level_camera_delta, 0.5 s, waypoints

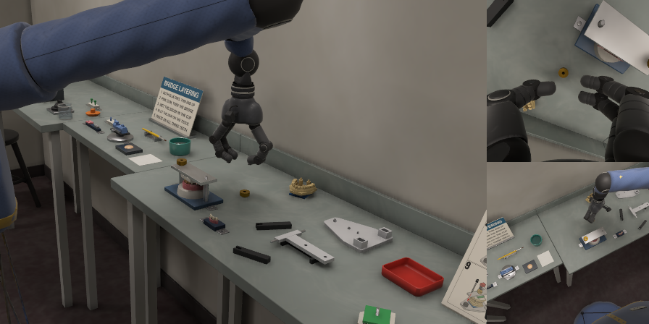R 13 494 1374, 1 100 1, -88 1 48, 38, tips 0 -31 158, 15 29 160, -15 29 160. Camera 1413, 1 34 94, 100 -4 0

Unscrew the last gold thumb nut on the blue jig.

R427486512500587501501t500500500i500500500m500501500
